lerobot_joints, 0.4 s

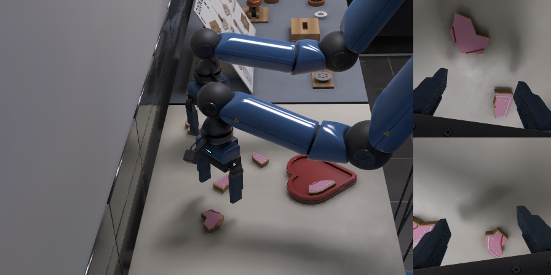R joints -5 26 78 0 -104 56, 585 -174 55, -1 0 -100, 78 62 -1, 94. L joints -15 21 85 0 -107 -120, 545 90 59, 0 0 -100, 71 -71 0, 94. Torso joints 707. Base. Camera 421 1297 1014, 10 -82 -56, -100 -8 -6
{"right_j1.pos": -4.5, "right_j2.pos": 25.8, "right_j3.pos": 77.6, "right_j4.pos": 0.3, "right_j5.pos": -104.1, "right_j6.pos": 56.2, "right_grip.pos": 100, "left_j1.pos": -15.2, "left_j2.pos": 21.3, "left_j3.pos": 85.4, "left_j4.pos": -0.2, "left_j5.pos": -106.6, "left_j6.pos": -119.7, "left_grip.pos": 100, "t1.pos": 707.3, "forward.pos": 0.0, "left.pos": 0.0, "turn_left.pos": 0.0}

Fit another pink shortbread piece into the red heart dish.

{"right_j1.pos": -0.2, "right_j2.pos": 33.8, "right_j3.pos": 63.2, "right_j4.pos": 0.0, "right_j5.pos": -97.1, "right_j6.pos": 68.8, "right_grip.pos": 100, "left_j1.pos": -22.2, "left_j2.pos": 24.9, "left_j3.pos": 78.0, "left_j4.pos": -0.1, "left_j5.pos": -102.8, "left_j6.pos": -112.0, "left_grip.pos": 100, "t1.pos": 707.3, "forward.pos": 0.1, "left.pos": 0.0, "turn_left.pos": 0.0}
